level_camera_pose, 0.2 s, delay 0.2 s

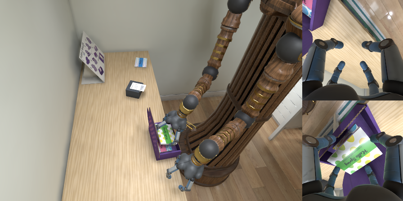R 149 993 654, -33 94 -8, -92 -34 -21, 135, tips 0 -77 179, 79 0 179, 0 77 179, -79 0 179. L 191 980 381, -31 95 -5, 94 31 11, 82, tips 0 51 179, 50 0 179, 0 -51 179, -50 0 179. Base. Camera 1107, 3 73 68, 100 -5 0
R537748414467594492408466479135t500500500i500500500m500500500r500500500 L548745345469595495594531511082t500500500i500500500m500500500r500500500 B500500500

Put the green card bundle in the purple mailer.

R537755414467594492408466479135i454500492r546500492 Li501500500
